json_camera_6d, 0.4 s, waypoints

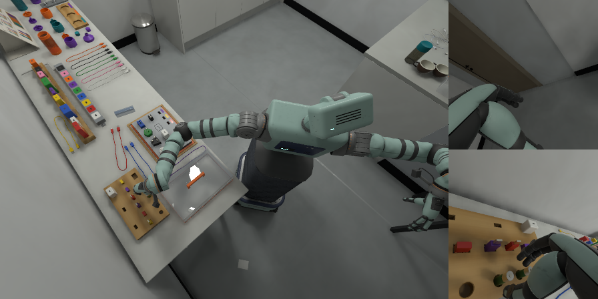R -355 197 928, -6 44 90, -99 -15 1, 39, tips 12 14 105, 20 65 106, 5 66 105. L 655 227 727, -6 44 90, 18 -88 44, 81, tips 13 10 103, 18 -89 104, 3 -90 105. Base. Camera 1019, 6 -44 -90
{"right": {"position": [-0.355, 0.197, 0.928], "rotation": [-0.142, 0.887, -0.440, -0.988, -0.153, 0.011], "gripper": 0.039, "thumb": [0.012, 0.014, 0.105], "index": [0.020, 0.065, 0.106], "middle": [0.005, 0.066, 0.105]}, "left": {"position": [0.655, 0.227, 0.727], "rotation": [-0.982, -0.189, 0.024, 0.180, -0.879, 0.441], "gripper": 0.081, "thumb": [0.013, 0.010, 0.103], "index": [0.018, -0.089, 0.104], "middle": [0.003, -0.090, 0.105]}, "base": [0.000, 0.000, 0.000]}

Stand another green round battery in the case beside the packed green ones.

{"right": {"position": [-0.357, 0.207, 0.948], "rotation": [-0.135, 0.890, -0.435, -0.989, -0.146, 0.009], "gripper": 0.021, "thumb": [0.013, 0.024, 0.105], "index": [0.020, 0.055, 0.106], "middle": [0.005, 0.057, 0.105]}, "left": {"position": [0.655, 0.227, 0.727], "rotation": [-0.982, -0.189, 0.026, 0.182, -0.880, 0.440], "gripper": 0.081, "thumb": [0.013, 0.010, 0.103], "index": [0.018, -0.089, 0.104], "middle": [0.003, -0.090, 0.105]}, "base": [0.000, 0.000, 0.000]}
